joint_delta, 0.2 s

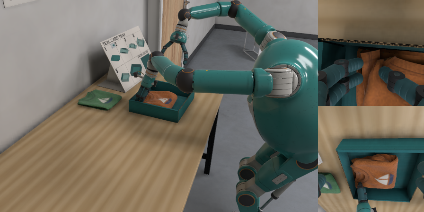R joints 129 74 -100 91 124 -64 -139, 573 -178 991, 12 37 -92, -99 9 -10, 124, tips 0 -71 146, 12 70 146, -12 70 146. L joints 104 34 -72 67 -112 83 -38, 663 72 843, 29 10 -95, -5 -99 -12, 20, tips 0 19 145, 12 -18 146, -12 -18 147. Torso joints 406. Base. Camera 213 1318 1548, 24 -84 -48, -96 -29 3

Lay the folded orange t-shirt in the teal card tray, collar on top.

R500500500500500500500501t500500500i500500500m500500500 L500500500500500500500504t500501500i500498500m500498500 B500500500
